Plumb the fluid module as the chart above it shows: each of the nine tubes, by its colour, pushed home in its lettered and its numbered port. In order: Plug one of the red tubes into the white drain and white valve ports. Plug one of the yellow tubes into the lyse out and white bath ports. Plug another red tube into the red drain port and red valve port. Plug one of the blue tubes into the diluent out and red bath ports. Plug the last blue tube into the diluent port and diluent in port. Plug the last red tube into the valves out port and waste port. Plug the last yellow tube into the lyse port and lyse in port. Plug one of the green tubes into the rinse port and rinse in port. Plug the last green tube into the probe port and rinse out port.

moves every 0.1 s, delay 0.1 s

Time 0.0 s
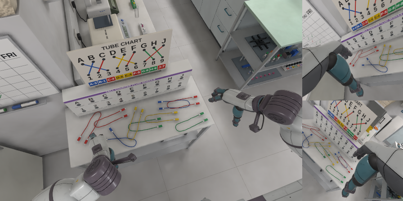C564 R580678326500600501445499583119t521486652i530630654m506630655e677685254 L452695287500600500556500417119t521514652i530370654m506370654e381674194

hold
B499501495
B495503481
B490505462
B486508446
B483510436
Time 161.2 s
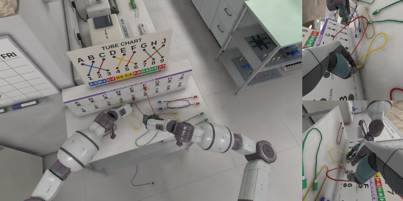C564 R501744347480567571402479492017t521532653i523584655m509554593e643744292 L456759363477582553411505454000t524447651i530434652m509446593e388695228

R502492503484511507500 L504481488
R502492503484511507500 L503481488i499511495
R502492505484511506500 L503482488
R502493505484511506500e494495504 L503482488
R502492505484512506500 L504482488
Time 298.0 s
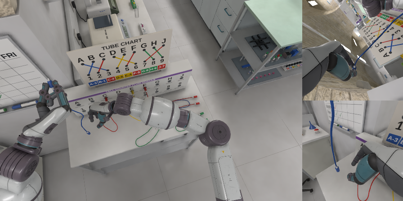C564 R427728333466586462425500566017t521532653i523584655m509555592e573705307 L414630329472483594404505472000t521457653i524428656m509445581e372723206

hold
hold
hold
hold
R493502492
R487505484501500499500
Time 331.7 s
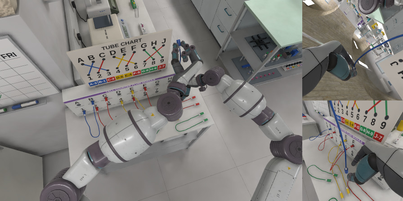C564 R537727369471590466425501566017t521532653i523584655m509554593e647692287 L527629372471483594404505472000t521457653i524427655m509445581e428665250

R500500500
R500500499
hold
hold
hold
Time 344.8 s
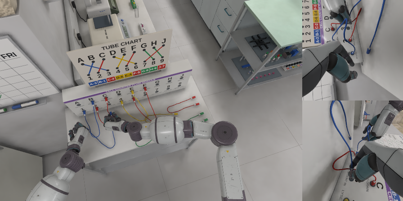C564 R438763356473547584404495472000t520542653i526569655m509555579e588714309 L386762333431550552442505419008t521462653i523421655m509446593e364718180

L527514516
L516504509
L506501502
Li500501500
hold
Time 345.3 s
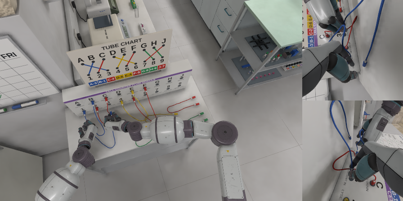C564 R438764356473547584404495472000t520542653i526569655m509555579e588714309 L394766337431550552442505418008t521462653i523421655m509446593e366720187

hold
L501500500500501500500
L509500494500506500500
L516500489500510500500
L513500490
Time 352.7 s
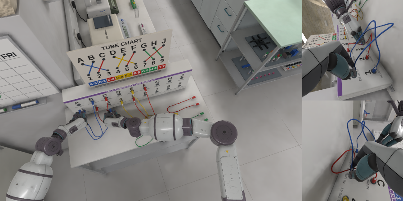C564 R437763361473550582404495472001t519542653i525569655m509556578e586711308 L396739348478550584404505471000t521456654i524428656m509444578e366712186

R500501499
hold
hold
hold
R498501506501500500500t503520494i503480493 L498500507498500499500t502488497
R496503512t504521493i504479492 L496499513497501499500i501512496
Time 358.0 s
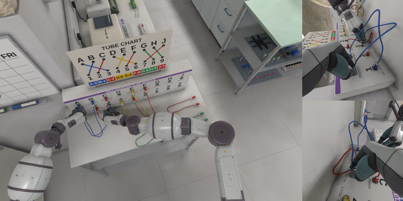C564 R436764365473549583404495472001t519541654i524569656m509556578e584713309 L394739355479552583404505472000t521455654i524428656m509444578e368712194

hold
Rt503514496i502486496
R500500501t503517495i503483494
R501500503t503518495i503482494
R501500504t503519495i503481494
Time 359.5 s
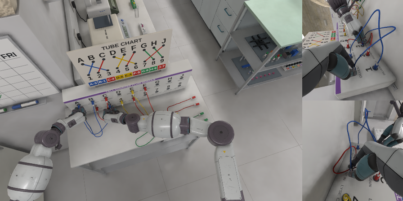C564 R436764368473549583404495472000t518542654i530567656m509556578e582711308 L394739355478552583404505472000t520456654i524428656m509444578e368712194

hold
hold
hold
hold
hold
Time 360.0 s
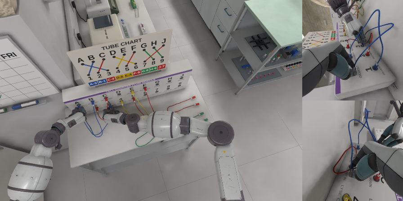C564 R436764368473549583404495472000t517542654i528567656m509556578e582711308 L394739355479552583404505472000t520455654i524428656m509444578e368712194

R498501504
R498501506
R498501507
R498501508
hold
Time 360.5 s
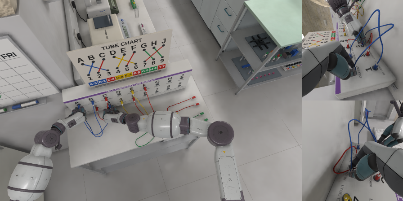C564 R436764368473549583404495472000t517542654i528567656m509556578e582711308 L394739355478552583404505472000t520456654i524428656m509444578e368712194

hold
hold
Lt503481494i503518494
R498501505t506523493i500479492 Lt503483495i503516495
R499501503t506520494i500481493 L499501501t503485495i503515495
R499501502t505518495i500483494 Lt502486496i502514496
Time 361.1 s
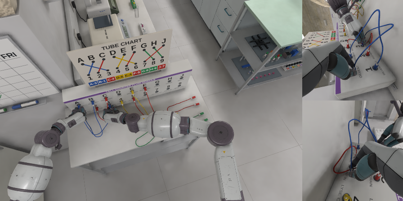C564 R436764368473549583404495472000t517542654i527567656m509556578e582711308 L394739355478552583404505472000t520455654i524428656m509444578e368712194

Rt505518495i502483494 L500501500
Rt506517496i502484495 Lt502488496i501512496
Rt506517496i503485495 Lt502489497i501511497
Rt505516496i502486495 Lt502492498i501508498m500500501
Lt502493498i501507498m500501503
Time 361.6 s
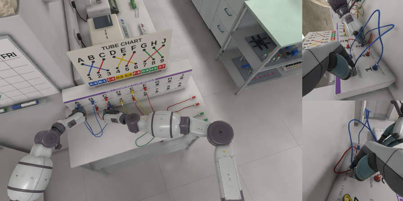C564 R435765368473549583404495472001t517541654i525568656m509556578e582711308 L394739355479552583404505472000t520456654i524428656m509444578e368712194

Lm500501504
Rt505515496 Lm500501504
R500499503 Lt502492498
Rt505514496i502487496m500499501 Lt501496499i501504499m500500501
R500500502t504508498i501495498m500498506 Lt500499500i500501500m500500498
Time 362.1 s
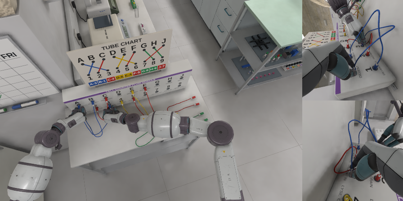C564 R435765368473549583404495472001t518541654i524568656m509556578e582711308 L394739355479552583404505472000t520456654i524428656m509445583e368712194

R500500501t504501499i500505499m500500507 Lt500501500i500499500
Rt503498499i499508499m500499510
R500500499502500501500t503498499i499507498m500499509 L500501499502500501500t500501500i500499500
R500501495506500502500t502498500i499506499m500498505 L502503496507499502500t500501500i500499500
R501502492509500503500t501499500i500502500m500500503 L503505493512499503500t500505500i499496500
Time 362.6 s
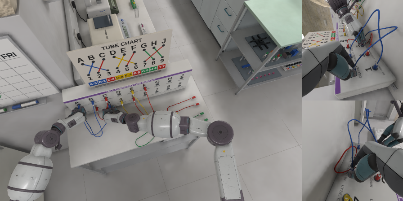C564 R435764368473548584404495472005t521540653i524575655m509554590e582712309 L394739355478551583404505472002t520458654i524426656m509445581e368712193

R502502492511500504500 L503506492514499504500t501505500i499495499m500499504
R502501494509501504500 L501505494512500503500t501503499i500497499m500500505
R501501497505501502500 L501503497t501500499i500499499
L500501499502500501500m500500503
Li500501500m500500503
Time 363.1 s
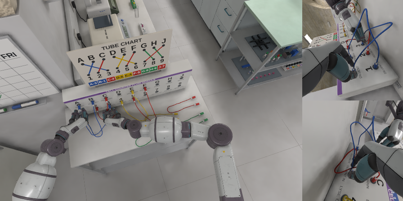C564 R436765366472535589404494472007t522539653i524578655m509554592e587727309 L394741353475535590404506472008t521462653i524422655m509445586e365720186

hold
L501500500m500500503
Lm500500503
hold
R500499500 Lm500500502
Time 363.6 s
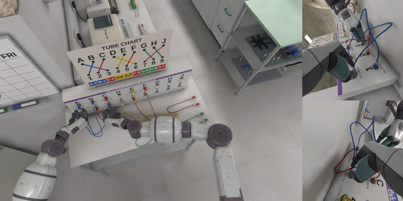C564 R436765366472535590404495472007t522539653i524578655m509554592e586727309 L395741353475534591404505472007t521461653i524423655m509445590e365719186

Lm500500502
hold
Rt499500500
hold
Rt500501500 Lt500499500i500503500
R501500499t500505500i500496500 Lt500496500i501506500
R502501499 L500501500i501506500
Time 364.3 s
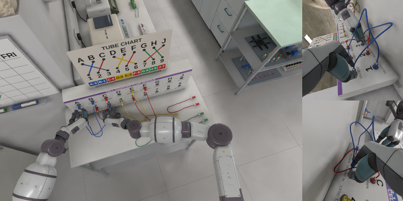C564 R436764366472535590404495472006t521539653i524578655m509554592e587727309 L395741353475534591404505472005t521461653i524424655m509445593e365719186

Rt500504500i500496500 Lt500496500i501506500
Rt500504500i501495500 Lt500496500i501506500
Rt500504500 L500500501t500496500i501506499
R500500501t500504500i501495500 Lt500496500i500501499
R500499502t500499500i501495500 L499500502t500498499i500504498
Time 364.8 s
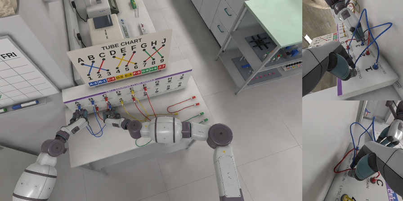C564 R436765365472535590404495472000t522545653i524572655m509554592e587727309 L395741353475534591404505472000t521456653i525432656m509445593e365719186

R499499503i500494500 L498499503t500495498i501509498m500500498
R499499505i500493499 L498499504m500501496
R499500507i501492499 L498499506
R500500510t500504499i501496499 L497500508m500500496
R500501512t500509498i501494498m500500498 L496500510t500493498m500500497
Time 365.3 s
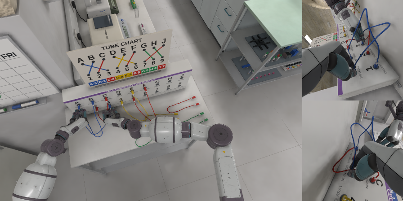C564 R436764365472535589404495472000t521542654i525566655m509554592e586727309 L395741353475534591404505472000t522457653i525435655m509446589e366720187

R500501512t501515496i501490496m500499496 L495501510
R499502512t501517496i501489496 Lm500500498
Rt501518495m500500496
Ri502491497m500500496
Rt504517496i502491497m500500496
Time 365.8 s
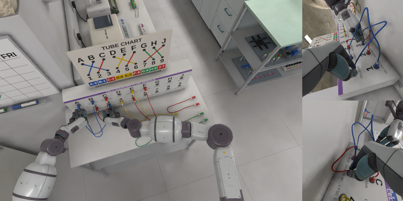C564 R436763366472535589404495472000t518542654i526561654m509554587e586726309 L395740353475535591404505472000t522457653i525435655m509446585e366720188

Rm500500496
Rm500500496
hold
Rt505516496i501490496m500501497
hold
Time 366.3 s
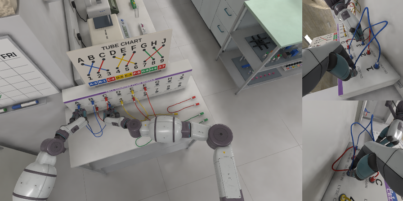C564 R436763366472535589404495472000t518544654i527561654m509554582e586726309 L395740353475535591404505472000t522457653i525435655m509446585e366720188

hold
Rt505516496m500501498
hold
L496502509
R499505512 L496501511
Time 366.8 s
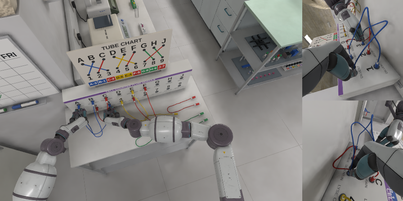C564 R436763366472534589404495472000t518545654i526562654m509555579e586726309 L395740353475535591404505472000t522457653i525435655m509446585e366720188

R498506513 L496501512
R499506515 L495502514
R499506516 L494504515
R499507517 L493505515e502500508
R499507518 L493506515
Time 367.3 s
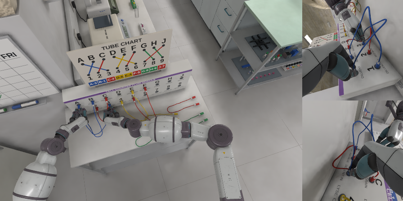C564 R436763367471534589404495471000t518547654i526561654m509555578e585726309 L395739354475534591404505472000t522457653i525435655m509446585e366720189

hold
hold
hold
hold
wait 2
R499507516 L492504512
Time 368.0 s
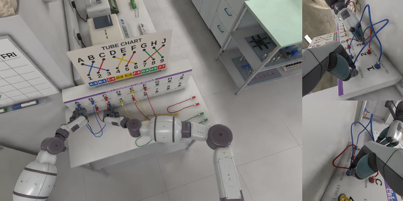C564 R436762367471534589404494472000t519547654i526561654m509555578e585726309 L395740355475534591404505472000t522457653i525435655m509446585e366719190

R498506516 L491503512
R500506516e499497500 L493503513
R502507517e501498500 L496503514
R502509516e501501500 L495505513
R500511516 L494507513
R499510515 L493506513
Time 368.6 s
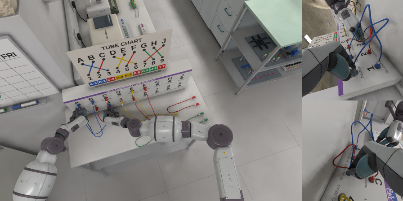C564 R436762367471534589404494471000t520548654i526562654m509555578e585725309 L395740355475534591404505472000t522457653i525435655m509446585e366719190

R499508516 L493505513
hold
hold
hold
hold
R498504510t503510497i501491497m500500501 L495503508t500494499i500504498
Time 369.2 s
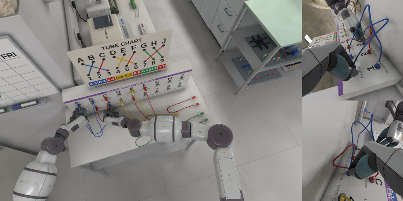C564 R436763367471534589404495471000t520548654i526562654m509555578e585725309 L395740355475534591404505472000t522457653i525435655m509446585e366719190

R497501505t502502498i499501499m500499506 L497501504t500499500i500498500m500500503
R498500502t502493499i497513501m500498510 L499501501t500504500i499490500m500500507
R502498499t501490500i497517501m500500508 L500498497t500505500i499488500m500500507
R511489496t502489501i498519500m500501508 L503486490t499506500i498488499
R521477493t501493501i499509500m500501506 L506473483i499495500e497483484
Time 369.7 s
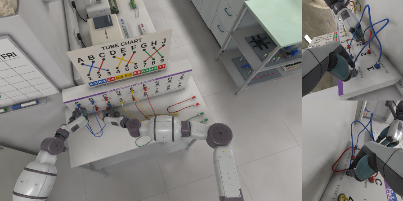C564 R436762367472535590404495472003t521541653i524574655m509554588e587724309 L395739354475534590404505472004t522460653i524425655m509446592e366718187

R532469494t500498500i500502500m500500503 L508468479t500501500e497482483
R538468498i500498500m500500502e522484498 L506473481e498486484
R530461499e529464494 L503486489e500493490
R518453496e519452493 L501498498e500497498
R514446495500502500500e513449491 L504503502e500500501
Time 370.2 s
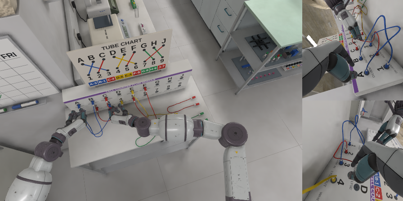C564 R450745364472534590404494472008t521538653i524578655m509555593e602708307 L398727346475534591404505472008t521462653i523422655m509446593e365712180

R520452494499506500500 L511502501500501499500e501498503
R534471499499512500500 L527503495499502499500e501493501
R547493504498517501500 L541506490498503500500e502486501
R552508508497520501500 L549509492497504500500e503484505
R553510510497521502500 L548509497497504500500
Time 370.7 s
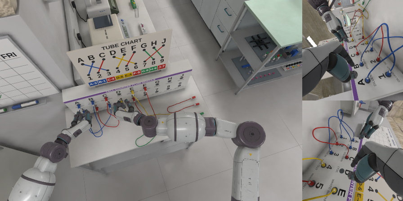C564 R464730363485535592401494486008t521538653i523578655m509555593e610699304 L407729344477535591404505474008t521462653i523422655m509446593e365709181

R552511510498521501500e520507496 L547509499497504500500
R552513509498522501500e518506496 L546509498498504500500e506484515
R553510509498522501500e516504496 L547508498498504499500e505492516
R553511510498522501500e515505496 L546510498497504499500e504501518
R552510511498522501500e513503496 L547508499497504499500e504507521
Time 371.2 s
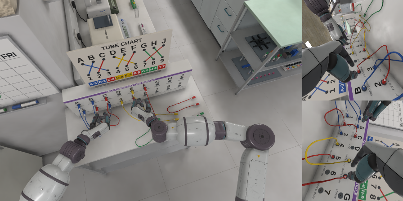C564 R495735367520540590404491526008t521538653i523578655m509555593e623703301 L434734343484539590402505481008t521462653i523422655m509446593e368701190

R553513512498522501500e512504496 L547509498498503500500e505504521
R553512511498522501500e511505497 L546509498498503500500
R554511511498522501500 L547509498498504499500
R553510511498522501500e511505497 L547508499498504499500
R553512512497522500500e510504497 L547511499497504499500
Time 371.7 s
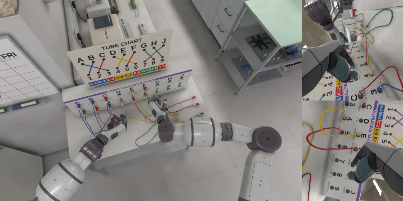C564 R524741372550544575420490559008t521538653i523578655m509555593e630706298 L457739342490543590401505486008t521462653i523422655m509446593e372703201

R553511513497522500500e510503497 L546509499498504500500
R554511513498522501500e511504497 L546508498498504500500
R555512512498522501500e511505497 L547508498498504500500
R555512512498521501500 L546508499498504499500
R554513513498521501500 L546509499498504499500
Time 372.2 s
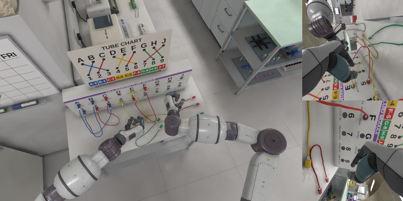C564 R549746376571547553444492582008t521538653i523578655m509555593e635707297 L479743341495547588400504492008t521462653i523422655m509446593e376707213

R552517513498520501500e508509497 L544508499498503499500
R545527511498517500500e506509498 L538507499498503500500
R537536509499513500500e505515499 L528505498
R525540506499508500500e504519500 L516503499499502500500
R515534504500504500500e503516500
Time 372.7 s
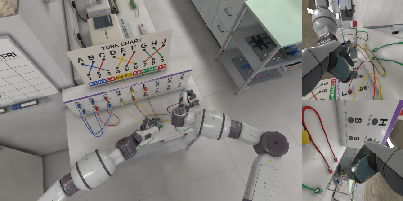C564 R574757380582550527472495596008t521538653i523578655m509555593e640713295 L499747341499549587400505497008t521462653i523422655m509446593e383711226

R506519502e501507500 L501499500
hold
hold
L500501500
hold
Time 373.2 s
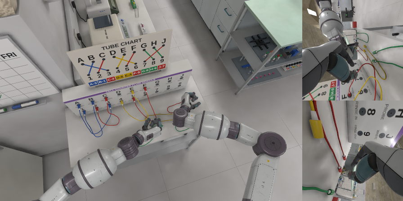C564 R578766380583550524475494597008t521538653i523578655m509555593e640716295 L501747340500550587400505498008t521462653i523422655m509446593e384711227

hold
R500513497500498500500
R500524494500497500500
R500530494499497500500
R500524498
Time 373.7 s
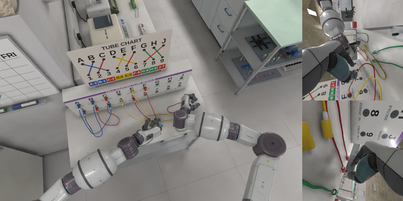C564 R578771379583550526473495596008t521538653i523578655m509555593e641719294 L501747340500550587400505498008t521462653i523422655m509446593e384711227

R500516499
hold
hold
Rt502500501
Rt501501501i500498500
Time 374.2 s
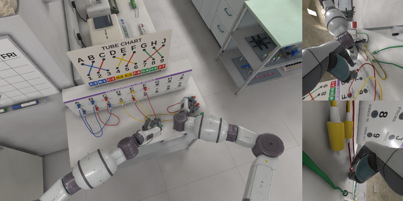C564 R578777379582550527472495596008t520538653i523578655m509555593e642722294 L501747340500550587400505498008t521462653i523422655m509446593e384711227

Rt502504500i501494500
Rt502506500
Rt501506500i501493500
Rt501505500i501492499
Rt501506500i501491499
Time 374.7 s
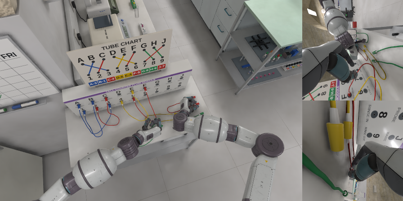C564 R578777379582550527472495596002t521543654i523576656m509555593e642722294 L501747340500550587400505498008t521462653i523422655m509446593e384711227

Rt501502499i501494498m500500499
Rt501506498i502490497m500500498
Rt501510496i502486495m500499496
Rt502512496i503484495m500499496
Rm500500496
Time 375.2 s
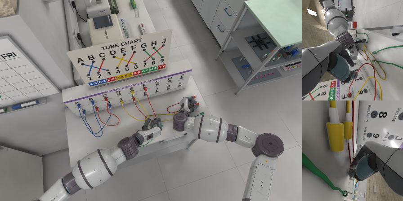C564 R578777379582550527472494596000t521545653i524574656m509554590e642722294 L501747340500550587400505498008t521462653i523422655m509446593e384711227

Rm500500496
Rm500500496
Rm500500496
hold
R500501500t501511497m500500496e500496500 Lt500502500i500499500
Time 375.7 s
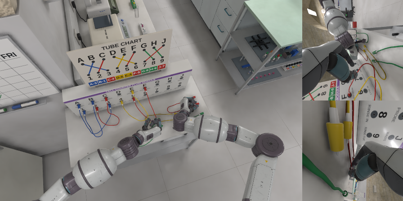C564 R578777379582550527472494596000t521545653i524574656m509554584e642722294 L501747340500550587400505498008t521462653i523422655m509446593e384711227

R500489500500499500500e501491499 L501500501499499499500t500505500i499495500
R500474499501498499500m500500496e504485497 L502500503498498498500t500506500i499494500
R498456499503494498500t501510497i501487496m500501497 L505499506494496495500
R497448498505489497500t501507498i501492497 L508498510490493492500
R495445498507484496500t501506498i501493498m500501500e524481484 L512497516485489489500
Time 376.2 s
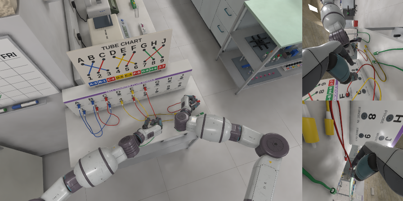C564 R577762379581546536464492593000t521544653i524572656m509555579e646715292 L503747343499557582401511491017t521468653i523416655m509446593e386712230

R495447498508480496500t501507498i501492498m500500502e529481480 L515497520482487487500
R494448499510478495500t501508498i501491498m500500501e531485477 L515497522481486486500
R495449498510478495500t502509498i502489497 L514499522481486486500
R494446499510478495500t502511497i502488496m500500499e533491473 L514496522481486486500
R495447499510478494500t502512496i502488496e532492472 L514499521480486486500
